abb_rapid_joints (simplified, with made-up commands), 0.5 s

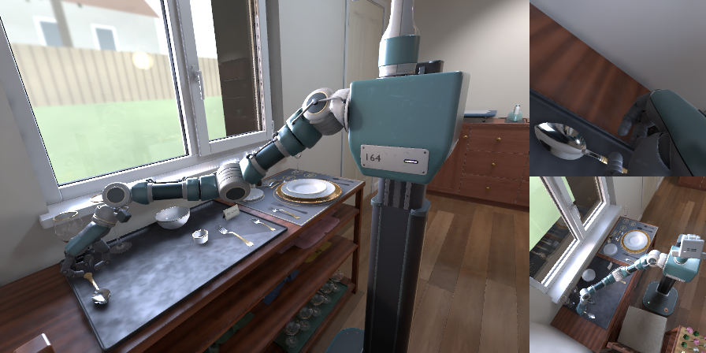R joints 31 44 9 52 50 -59 -30, 592 -578 822, 7 -1 -100, 99 -9 7, 11, tips 17 28 106, 18 65 107, 6 44 74, -10 40 66, -22 39 59. Torso joints 694. Base. Camera 673 165 1245, -70 -65 -31, -66 74 -7
MoveAbsJ [31.4,44.2,8.7,52.1,50.0,-59.0,-30.5], v10, fine, tool0;
g_MoveTo 11.3;
Set_thumb [16.9,28.1,105.8];
Set_index [17.7,65.2,107.3];
Set_middle [5.6,43.6,74.2];
Set_ring [-9.9,40.2,66.4];
Set_little [-21.6,39.5,59.1];
Set_torso [693.5];
Set_base [0.0,0.0,0.0];

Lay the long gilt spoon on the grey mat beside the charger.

MoveAbsJ [31.2,41.9,8.7,45.8,50.7,-53.3,-34.7], v100, fine, tool0;
g_MoveTo 11.0;
Set_thumb [17.0,28.0,106.0];
Set_index [17.4,64.7,107.2];
Set_middle [5.5,43.6,74.3];
Set_ring [-9.9,40.2,66.6];
Set_little [-21.4,39.5,59.1];
Set_base [0.1,0.0,0.0];
